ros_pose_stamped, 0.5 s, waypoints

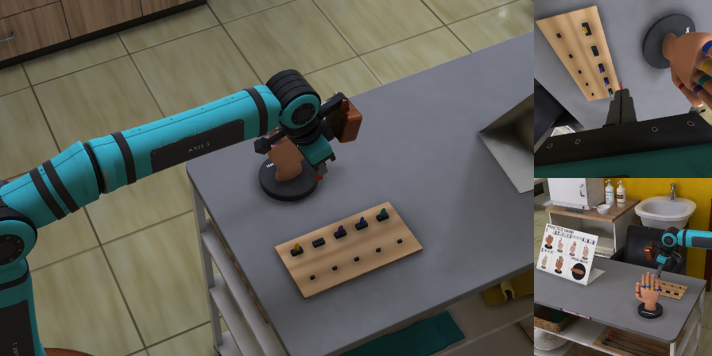R 709 241 166, 26 9 -96, -34 94 -1, 0. Camera 501 -905 1480, 6 65 -75, 99 -13 -4
pose: {position: {x: 0.7089, y: 0.2415, z: 0.1664}, orientation: {x: -0.171, y: 0.976, z: 0.021, w: 0.136}}
gripper: {position: 0.0004}

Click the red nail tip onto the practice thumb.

pose: {position: {x: 0.7239, y: 0.3631, z: 0.2242}, orientation: {x: -0.197, y: 0.970, z: 0.027, w: 0.137}}
